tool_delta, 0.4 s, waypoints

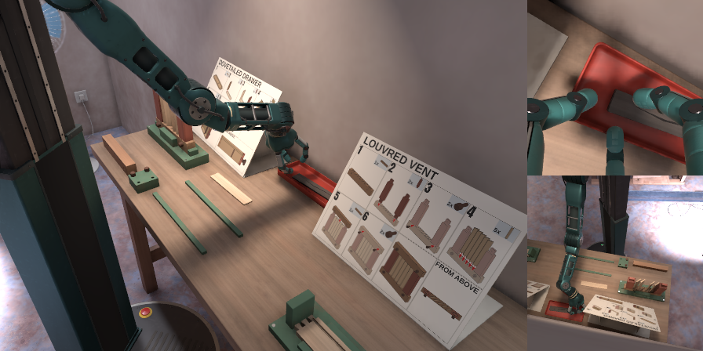R 88 677 1116, 37 90 23, 55 -2 -83, 42, tips 0 -29 153, 25 15 152, -26 15 152. Base. Camera 737, 0 55 84, 100 1 0

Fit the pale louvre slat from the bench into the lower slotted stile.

R499502457500500501499t500500500i500500501m501500500
